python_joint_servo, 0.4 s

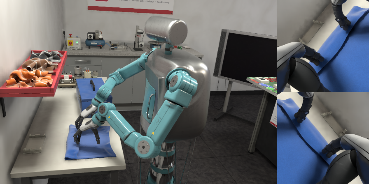R joints 51 35 -75 113 23 -75 63, 442 -96 49, -4 -1 -100, 98 22 -4, 89, tips 15 -5 124, 21 99 125, 4 99 125. L joints 30 16 -50 108 9 -85 40, 443 47 48, -4 1 -100, -97 23 4, 90, tips 15 6 125, 22 -100 126, 4 -99 125. Torso joints 387. Base. Camera 441 1133 768, -21 -91 -37, -98 20 6
right.servo_j([0.894, 0.613, -1.311, 1.967, 0.408, -1.307, 1.101])
right.gripper.move(0.089)
right.move_thumb(0.015, -0.005, 0.124)
right.move_index(0.021, 0.099, 0.125)
right.move_middle(0.004, 0.099, 0.125)
left.servo_j([0.529, 0.275, -0.867, 1.884, 0.154, -1.481, 0.698])
left.gripper.move(0.090)
left.move_thumb(0.015, 0.006, 0.125)
left.move_index(0.022, -0.100, 0.126)
left.move_middle(0.004, -0.099, 0.125)
torso.move(0.387)
base.move(0.000, 0.000, 0.000)

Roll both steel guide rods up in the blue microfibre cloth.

right.servo_j([0.876, 0.598, -1.317, 1.916, 0.378, -1.269, 1.103])
right.gripper.move(0.090)
left.servo_j([0.526, 0.270, -0.867, 1.831, 0.151, -1.432, 0.694])
left.move_thumb(0.015, 0.006, 0.124)
left.move_index(0.021, -0.100, 0.125)
